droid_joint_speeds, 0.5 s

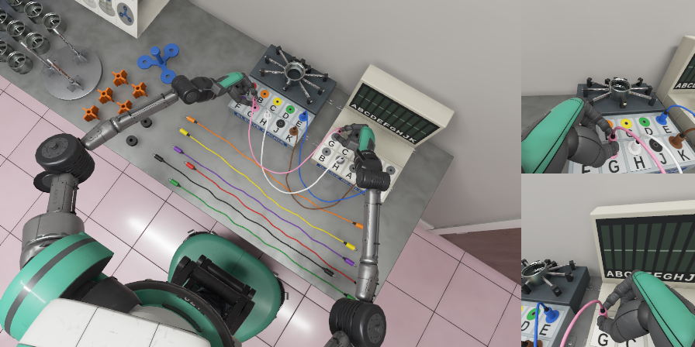R joints 56 24 -52 61 61 -37 43, 686 -76 919, 9 65 -75, 99 -15 -1, 3, tips 15 33 124, 16 58 126, 7 44 66, -10 41 59, -21 41 53. L joints 56 49 -64 76 86 -30 33, 633 202 919, 9 -66 -75, -99 -13 0, 2, tips 15 -35 125, 16 -59 126, 7 -45 66, -10 -42 59, -22 -40 54. Torso joints 313. Base. Camera 275 -58 1877, 18 12 -98, 54 -84 0

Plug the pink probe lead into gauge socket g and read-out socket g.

[-0.05, -0.02, 0.01, -0.05, 0.04, 0.10, -0.09, 1.00, 0.000, 0.000, 0.000, 0.000, 0.000, 0.000, 0.000, 0.000, 0.000, 0.000, 0.000, 0.000, 0.000, 0.000, 0.000, -0.03, -0.03, -0.01, -0.03, -0.04, 0.05, -0.01, 1.00, 0.000, 0.000, 0.000, 0.000, 0.000, 0.000, 0.000, 0.000, 0.000, 0.000, 0.000, 0.000, 0.000, 0.000, 0.000, 0.000, 0.000, 0.000, 0.000]
